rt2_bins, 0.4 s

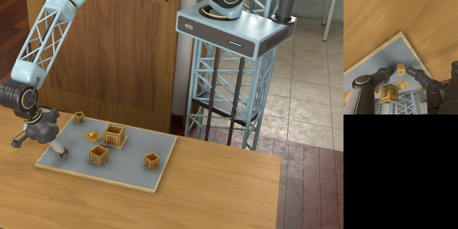R 765 -119 36, -44 2 -90, -22 -97 8, 30, tips 0 -28 175, 30 124 157, 0 25 177, -30 124 158. Camera 1535 868 1005, -68 -48 -55, -62 78 7

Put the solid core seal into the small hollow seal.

0 128 128 128 128 128 128 242 128 132 127 128 125 131 128 123 126 128 125 131
